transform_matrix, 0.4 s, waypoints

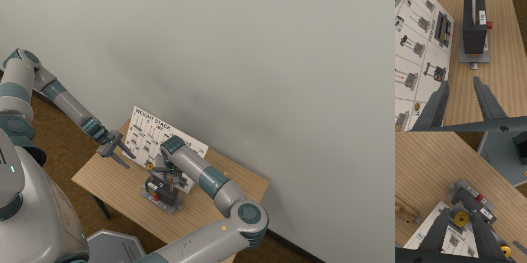R 480 43 1016, 0 0 -100, -84 54 0, 42. L 391 290 863, 35 -50 -79, -82 -57 0, 48. Base. Camera 236 -337 2047, 38 42 -83, 82 -56 9
right matrix: -0.544 -0.839 -0.002 0.480 -0.839 0.544 0.002 0.043 -0.001 0.002 -1.000 1.016; gripper: 0.042
left matrix: 0.453 -0.821 0.348 0.391 -0.648 -0.571 -0.503 0.290 0.612 0.003 -0.791 0.863; gripper: 0.048
base: 0.000 0.000 0.000

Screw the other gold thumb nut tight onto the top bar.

right matrix: -0.537 -0.843 -0.003 0.480 -0.843 0.537 0.001 0.043 0.001 0.003 -1.000 1.016; gripper: 0.016
left matrix: 0.453 -0.821 0.348 0.391 -0.648 -0.571 -0.503 0.289 0.612 0.003 -0.791 0.863
